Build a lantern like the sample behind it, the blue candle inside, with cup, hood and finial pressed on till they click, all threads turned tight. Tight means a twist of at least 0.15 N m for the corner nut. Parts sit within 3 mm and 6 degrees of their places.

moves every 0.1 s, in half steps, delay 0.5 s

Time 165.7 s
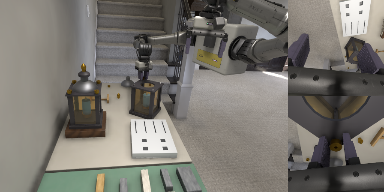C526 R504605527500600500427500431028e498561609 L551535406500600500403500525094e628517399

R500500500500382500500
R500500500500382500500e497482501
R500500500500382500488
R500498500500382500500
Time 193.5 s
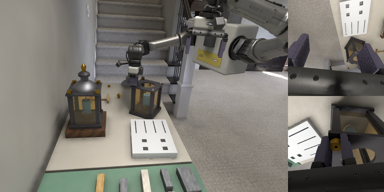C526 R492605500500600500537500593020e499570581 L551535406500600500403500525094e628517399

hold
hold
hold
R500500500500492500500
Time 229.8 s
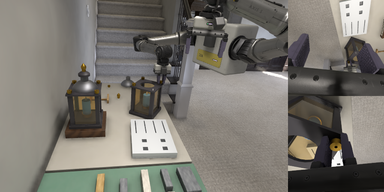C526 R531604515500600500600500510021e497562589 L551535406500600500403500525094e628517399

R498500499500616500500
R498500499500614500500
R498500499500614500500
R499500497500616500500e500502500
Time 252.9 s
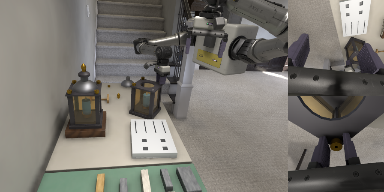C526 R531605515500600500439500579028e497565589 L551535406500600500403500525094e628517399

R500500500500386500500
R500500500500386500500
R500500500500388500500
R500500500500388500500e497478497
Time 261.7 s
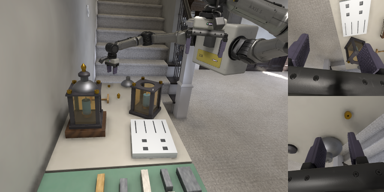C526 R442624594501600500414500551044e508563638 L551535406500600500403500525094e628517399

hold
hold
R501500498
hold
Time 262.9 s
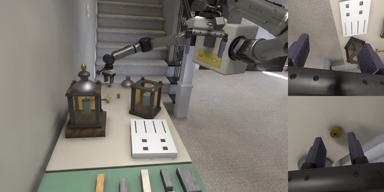C526 R438645597501600500413500550036e507573630 L551535406500600500403500525094e628517399

R499500502500500500479
hold
hold
hold
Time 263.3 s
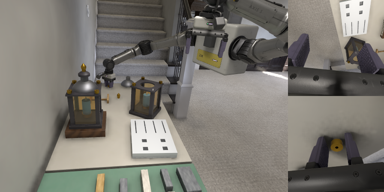C526 R438652596500600500413500550034e507575628 L551535406500600500403500525094e628517399

hold
hold
hold
R500498500500500500492
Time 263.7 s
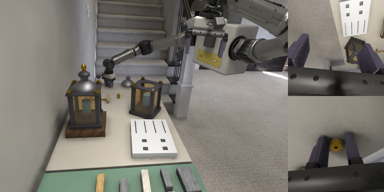C526 R438652597500600500413500550028e507575628 L551535406500600500403500525094e628517399

hold
R500500500
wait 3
R500472500e497480512
R501442498500498500500e498464523
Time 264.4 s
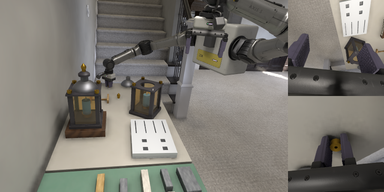C526 R438652597500600500413500550020e507575629 L551535406500600500403500525094e628517399

R503414493500492500500e500458530
R513400482500484500500e502454534
R528398462500466500500e500456529
R540406444499448497500e502460521
R553426425499432497500
R562446414501422498500
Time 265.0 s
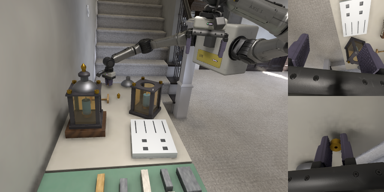C526 R438643596500600500413500548020e507569633 L551535406500600500403500525094e628517399

R567460407500416500500
R568468406498414499500
R569470404499412497500e484490471
R571470405501412498500e478486460
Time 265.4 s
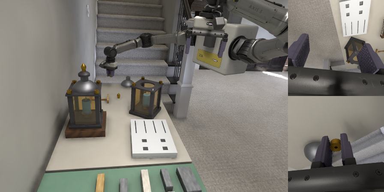C526 R445623587500600500402500521020e507561638 L551535406500600500403500525094e628517399

R569470404500414500500
R568470406498414499500
R568470406498414499500
R568470406500414500500
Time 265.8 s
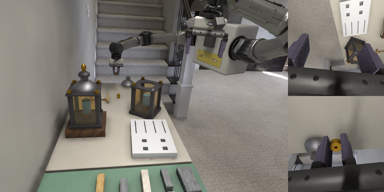C526 R460614568500600500409500459020e505559633 L551535406500600500403500525094e628517399

R568470406500414500500
R570470406500412500500
R570470406500412500500e484480418
R568468406500414500500
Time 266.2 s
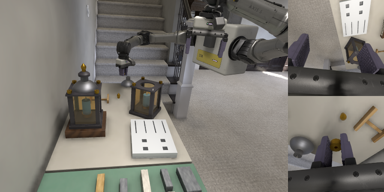C526 R475607547500600500452500412020e500557623 L551535406500600500403500525094e628517399

R568468406499414497500
R568470406499414497500
R568470406500414500500
R567472407500414500500
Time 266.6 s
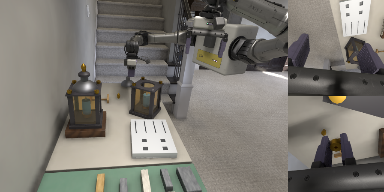C526 R490601527500600500516500401020e496555606 L551535406500600500403500525094e628517399

R565484413498418499500
R558500423498430499500
R534524452500456500500e514508449
R512540483e506512481
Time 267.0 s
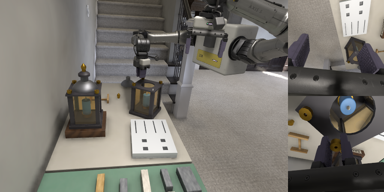C526 R504594506500600500572500431020e496552584 L551535406500600500403500525094e628517399

R500530500498496499500e501514503
hold
hold
R500500500
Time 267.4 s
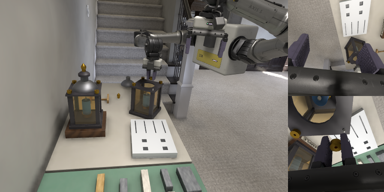C526 R518592488500600500598500480020e499551567 L551535406500600500403500525094e628517399

R500502500
R500516500
R502530501
R502528501
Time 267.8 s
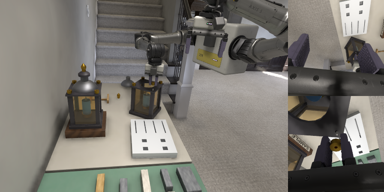C526 R518597488501600500599499484020e499553567 L551535406500600500403500525094e628517399

R500520500
R500514500
R500514500
R498512499
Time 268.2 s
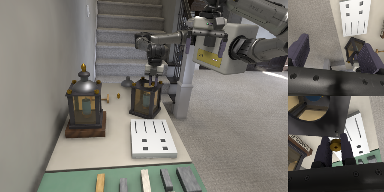C526 R518600488501600500599499484020e499555567 L551535406500600500403500525094e628517399

hold
hold
R498500499
hold
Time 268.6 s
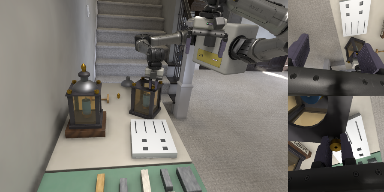C526 R519604488501600500599499484020e500557567 L551535406500600500403500525094e628517399

hold
hold
R500500500
hold
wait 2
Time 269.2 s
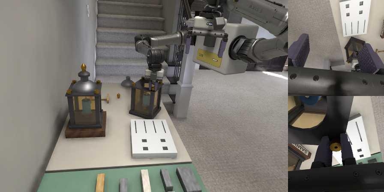C526 R519604488501600500599499484020e500557567 L551535406500600500403500525094e628517399

R498500499500548500506
R498500499500594500500
R498500499502612501500
R498500499502614501500
R498500499500614500500
R498500499499614502500e502510501
R498500499502614501500
R498500499500614500500
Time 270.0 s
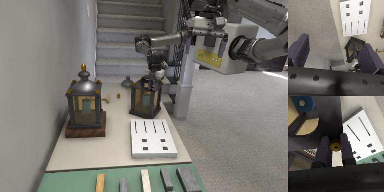C526 R519604488500600500582499443020e500559567 L552535406500600500403500525094e628517399

R498500499500614500500
R498500499500614500500
R498500499500614500500e503510499
R498500499502614501500
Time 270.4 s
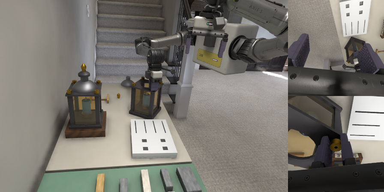C526 R519604488500600500512500401020e501562567 L551535406500600500403500525094e628517399

R498500499502614501500
R498500499500614500500
R498500499500612500500
R498500499500612500500
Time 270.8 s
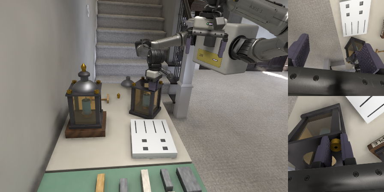C526 R519605488500600500433500426020e501565567 L552535406500600500403500525094e628517399

R498500499500614500500e500500500
R498500499500614500500e496488498
R498500499500614500500
R498500499500614500500e502508501
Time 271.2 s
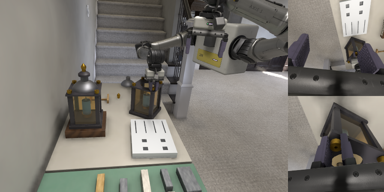C526 R519605488500600500400500501020e503570567 L552535406500600500403500525094e628517399

R498500499500614500500e497492501
R498500499500614500500
R498500499500614500500
R498500499500612500500e498494499
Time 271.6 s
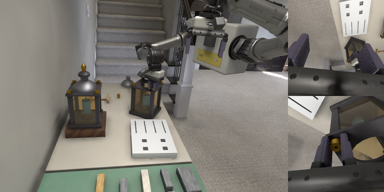C526 R519605488500600500434500575020e503570567 L551535406500600500403500525094e628517399

R498500499500612500500
R498500499500606500510e500500500
R498500499500568500508
R498498499500518500500
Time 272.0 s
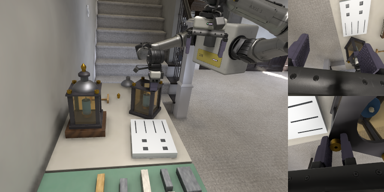C526 R519605488500600500513500599020e503572567 L551535406500600500403500525094e628517399

R498498499502456501500
R498498499500406500500
R500500500500384500500
R502500501500382500500
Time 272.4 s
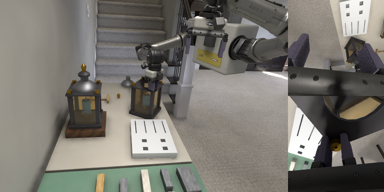C526 R519605488500600500579500561020e503571567 L552535406500600500403500525094e628517399

R502500501500382500500e493476501
R500500500500382500500
R498498499500382500500
R500500500500382500500
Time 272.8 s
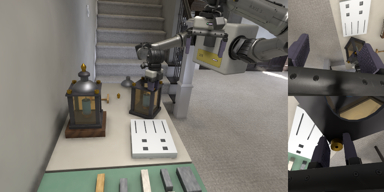C526 R518604488500600500548500588028e502568567 L551535406500600500403500525094e628517399

R500500500500382500500
R500500500500382500500e496478498
R500500500500384500500
R500500500500384500500
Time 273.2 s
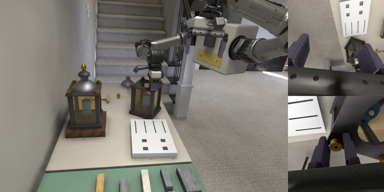C526 R518604488500600500463500593028e501564567 L551535406500600500403500525094e628517399

R500500500500382500500
R500500500500382500500
R500500500500382500500
R500500500500382500500e497486501
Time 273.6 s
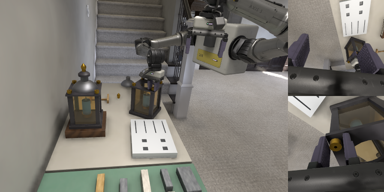C526 R519604488500600500405500531028e500560567 L551535406500600500403500525094e628516399

R500500500500382500500
R500500500500384500500
R500498500500384500500
R500500500500382500500e499486497
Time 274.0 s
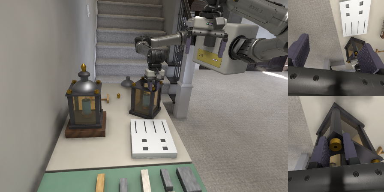C526 R519604488500600500415500447028e500558567 L551535406500600500403500525094e628517399

R500500500500382500500
R500500500500382500500
R500500500500382500500
R500500500500382500488e499486497
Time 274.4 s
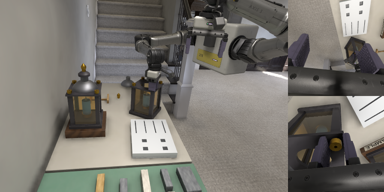C526 R519604488500600500486500401028e500556567 L551535406500600500403500525094e628517399

R500500500500384500500
R500500500500392500500
R500500500500430500500
hold
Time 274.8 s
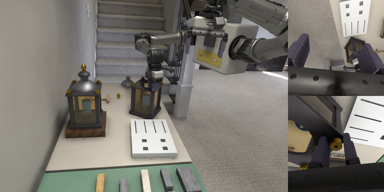C526 R519604488500600500568500426028e499554567 L551535406500600500403500525094e628517399

hold
hold
R498500499500500500495
hold
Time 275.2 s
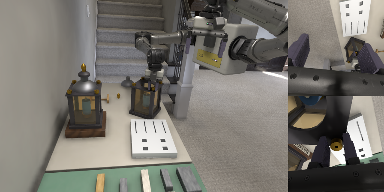C526 R519604488500600500600500497023e499552567 L551535406500600500403500525094e628517399

hold
R498500499500550500500
R498500499500598500500
R498500499500616500500e500502500
R498500499500618500500
R498500499499618502500
